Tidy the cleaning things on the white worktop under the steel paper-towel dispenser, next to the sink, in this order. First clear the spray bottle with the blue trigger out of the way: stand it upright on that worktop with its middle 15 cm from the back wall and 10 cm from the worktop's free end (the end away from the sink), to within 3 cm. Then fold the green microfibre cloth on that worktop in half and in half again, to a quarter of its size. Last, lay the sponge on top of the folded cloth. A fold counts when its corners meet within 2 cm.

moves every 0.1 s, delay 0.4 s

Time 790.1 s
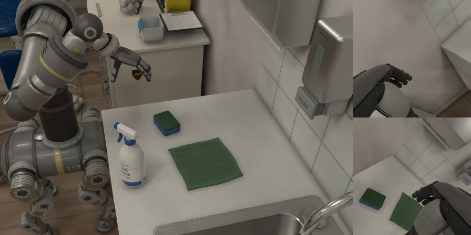C540 R466657485500600500597500524081t513490603i518589604m503590605r489590602l476588586e390668465 L474656596500600500403500476081t513510603i518411604m503411605r489410602l476412586e442620670

hold
R501504500e506508502 L501504500
R502512501500500501500e516523505 L502513501500500501500e507511501
R504520501e523535508 L504522501500500502500e513520502
R504525500500500501500e523541510 L504527500e517524502
R501525500e521541511 L501525500e518524501
R498521500e520537510 L498520499e517521500
R497515500e520532509 L497513499500500499500e516516499
R497507499500500499500e517522506 L497505499500500499500e512509498
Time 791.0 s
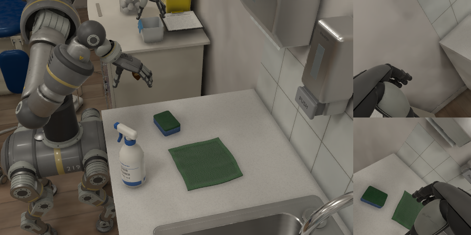C540 R468666486498600500597502524081t513490603i518589604m503590605r489590602l476588586e398682468 L476666597498600500403498476081t513510603i518411604m503411605r489410602l476412586e447628671

R497500499 L497499500500500499500
R497498499500500499500
hold
hold
R503501500500499501500
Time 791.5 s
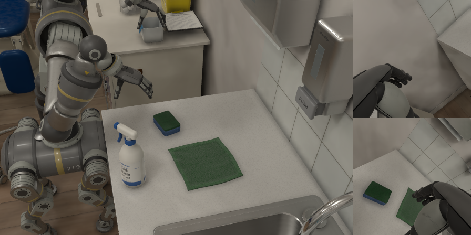C540 R467672486499600500597500524081t513490603i518589604m503590605r489590602l476588586e408696472 L475672596500600500403500476081t513510603i518411604m503411605r489410602l476412586e454635670

R500494494500496500500t500503501i500497501m500496500r500496500l500497501
R497488486500491500500t500507501i500493501m500493500r500493500l500495503e498487494
R498484478500487500500t500510501i500490501m500490500r500490500l500493504e494478491
R499481472500485500500t500511500i500490500m500489500r500490500l500494503e494473490
R500482467500483500500t500511500i500490500m500489500r500489500l501494503e495473491 L500500500
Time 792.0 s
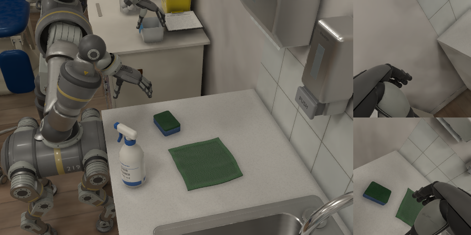C540 R466671484500600500596500527081t513490603i518588604m503589605r489589602l476587586e408695472 L474671596500600500403500476081t513510603i518411604m503411605r489410602l476412586e454635670

R501486464500482500500t500504500i500498500m500499500r500494500l501495502e496472492
R503493462499483501500t501517499i500491500m500495500r500495500l500493502e498471493
R505498461499483501500t500503500i500498500m500497500r500499500l500499500e499470494 Le499498500
R505503464500483500500t500505500m500498500r500498500l500499500e500472496
R506507468500485500500t499495500i500501500m500498500l500499500e503474497
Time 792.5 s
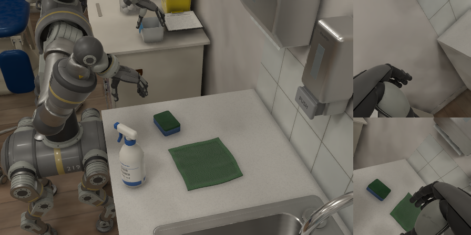C540 R466662468500600501584500554056t513505605i518574606m503574605r490574602l477577591e405681467 L474671596500600500403500476081t513510603i518411604m503411605r489410602l476412586e454635670

R506507476499488500500e503478498
R503506484499491499500t500497500e502485499
R501503492
R500501497
hold
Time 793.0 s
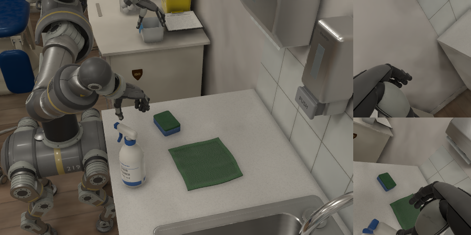C540 R469664450499600500565500576049t512509604i518571606m503571605r490571602l477573592e406666465 L474671596500600500403500476081t513510603i518411604m503411605r489410602l476412586e454634670

hold
hold
hold
R501511500500499501500t500503500i500498500m500496500r500497500l500497500
R501522500500498501500t500505500i500496500m500495500r500495500l500495500
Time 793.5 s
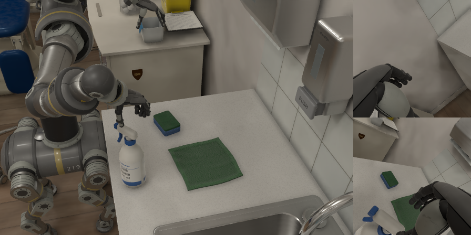C540 R469664448500600500562500578050t513508605i518571606m503571605r490571602l477573592e406665465 L474671596500600500403500476081t513510603i518411604m503411605r489410602l476412586e454635670

R501525500i500496500m500495500r500495500
R500524500t500504500i500496500l500497500
R500521500t500504500 L500500500
R500518500t501511498i500494499m500496499r500499500
R500511500t500501500i500498500m500499500
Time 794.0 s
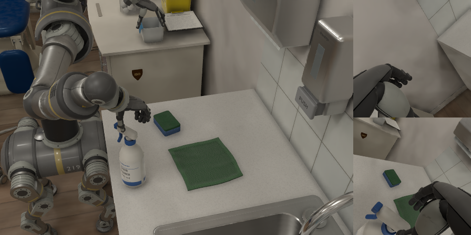C540 R469672448499600500561501579042t513512605i518568606m503566605r490567602l477568592e403667465 L474671596500600500403500476081t513510603i518411604m503411605r489410602l476412586e454635670

Rt500497500
Ri500502500m500502500
Rt500497500m500501500
Rt500501500i500497500m500498500r500498500l500499500
Rt500505500i500495500m500495500r500495500l500496500
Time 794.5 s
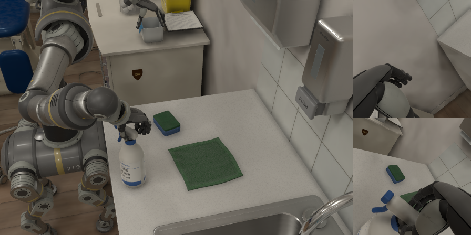C540 R469679448499600500561501579035t513516604i518564605m503564605r490565602l477567592e400669465 L474671596500600500403500476081t513510603i518411604m503411605r489410602l476412586e454634670

R500500500500499500500i500495500r500495500l500496500
Rt500504500i500495500m500495500r500495500l500496500
Rt500499500i500495500m500495500r500495500l500496500
Ri500495500m500495500r500495500l500495500
Ri500495500m500495500r500495500l500495500
Ri500495500m500495500r500495500l500495500
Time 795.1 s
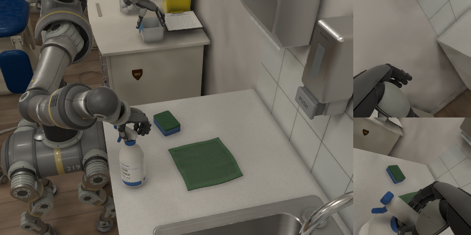C540 R469679448499600500560501580029t513517604i518559605m504559605r490560602l477563592e400669465 L474671596500600500403500476081t513510603i518411604m503411605r489410602l476412586e454635670

Ri500495500m500495500r500495500l500495500
Ri500495500m500495500r500495500l500494500
Ri500495500m500495500r500495500l500494500
Ri500494500m500495500r500494500l500494500
Ri500494500m500495500r500494500l501494500
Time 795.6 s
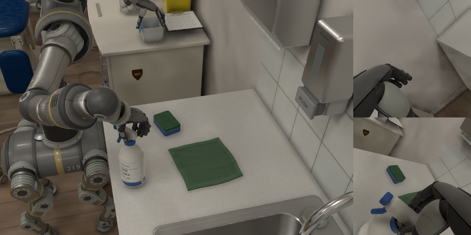C540 R469679448499600500560501580023t513515604i518551605m504551605r490552602l476555592e400669465 L474671596500600500403500476081t513510603i518411604m503411605r489410602l476412586e454635670

Ri500499499m500495500r500495500l501494500
Rt501515498i499494497m500498499r500495500l500494500
Rt502527493i499489494m500497497r500497499
R500499500t503535488i499485493m500495496r501496498
R501492501t502533489i499484493m501493496r501495497e501495500
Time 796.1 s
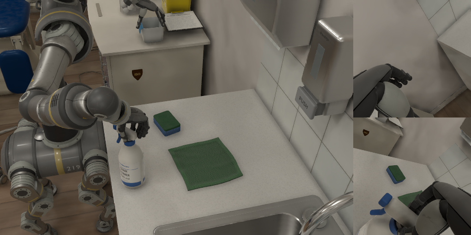C540 R469679448499600500560501580019t513513605i518545606m503544606r489544603l477545592e400669465 L474671596500600500403500476081t513510603i518411604m503411605r489410602l476412586e454635670

R502484502t502533489i499480492m501491496l501498500
R508482510t501531489i499478491
R516484519t500531489
R525490527
R531496532
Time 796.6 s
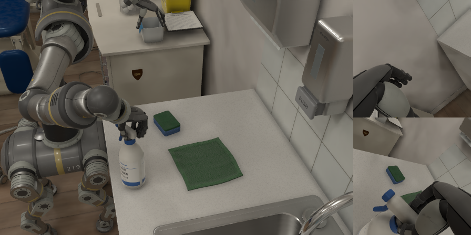C540 R470675448499600500560501580015t515518605i518547607m504545605r489543603l477541592e401668465 L474671596500600500403500476081t513510603i518411604m503411605r489410602l476412586e454635670

R532499535
R531499536
R531499535t499532488i499479490r501497499
R532499535
R532499535
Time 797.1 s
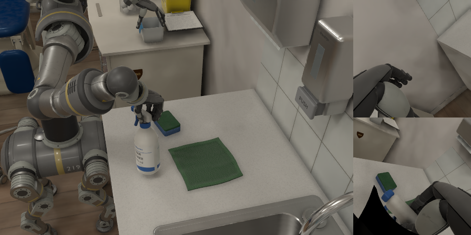C540 R483673463499600500560501580015t515518605i517547607m504544605r489542602l477540592e409666465 L474671596500600500403500476081t513510603i518411604m503411605r489410602l476412586e454635670

R532499535
R532498535
R531498535
R531499535
R532499535
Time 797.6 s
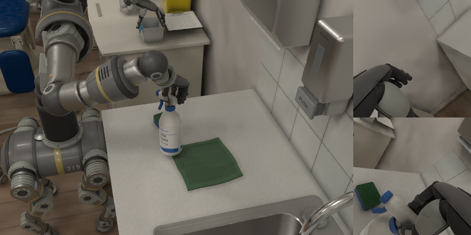C540 R501673483499600500560501580015t514517605i519546606m504545605r490543603l477540592e420663467 L474671596500600500403500476081t513510603i518411604m503411605r489410602l476412586e454635670

R532499535
R532499535e527485512
R531499535
R531497535
R531499535
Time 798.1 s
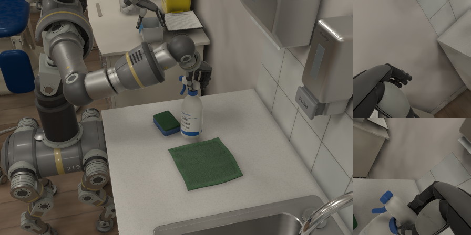C540 R519673502499600500560501580015t514517605i519546606m504545605r490544603l477540592e436657472 L474671596500600500403500476081t513510603i518411604m503411605r489410602l476412586e454635670

R532499535t499532488r500495497
R532499535
R531499534
R526500530
R521503524
